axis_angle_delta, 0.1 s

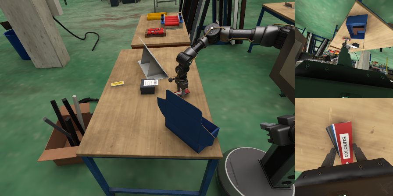R 593 -346 815, 1 0 -100, 43 -90 0, 53. L 376 265 1157, 15 -75 -65, 97 25 -7, 0. Base. Camera 713 655 1633, 11 -75 -65, -99 -7 -9

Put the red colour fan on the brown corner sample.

right position: -0.6 3.5 2.3; rotation: 0.00 0.03 -1.00 9.4; gripper: 4.3
left position: 0.0 0.1 0.0
base: 0.0 0.0 0.0
